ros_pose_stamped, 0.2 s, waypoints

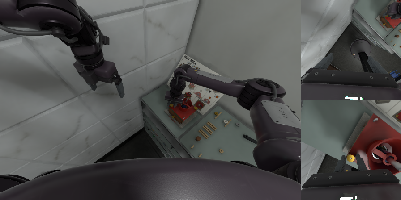R 515 -170 119, 0 0 -100, -33 -94 0, 34. L 394 149 440, 0 0 -100, -34 -94 0, 110. Base. Camera 129 -3 743, 57 -2 -82, -4 -100 0
right_pose: {position: {x: 0.5145, y: -0.1702, z: 0.1193}, orientation: {x: -0.986, y: 0.169, z: 0.002, w: 0.001}}
right_gripper: {position: 0.0335}
left_pose: {position: {x: 0.3937, y: 0.1487, z: 0.4404}, orientation: {x: -0.985, y: 0.173, z: 0.002, w: 0.001}}
left_gripper: {position: 0.1100}
base: {forward: 0.0000, left: 0.0000, turn_left: 0.000}

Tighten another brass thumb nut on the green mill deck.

right_pose: {position: {x: 0.5148, y: -0.1702, z: 0.1195}, orientation: {x: -1.000, y: -0.031, z: 0.002, w: 0.001}}
left_pose: {position: {x: 0.3936, y: 0.1487, z: 0.4404}, orientation: {x: -0.985, y: 0.173, z: 0.002, w: 0.001}}
base: {forward: -0.0001, left: 0.0000, turn_left: 0.000}
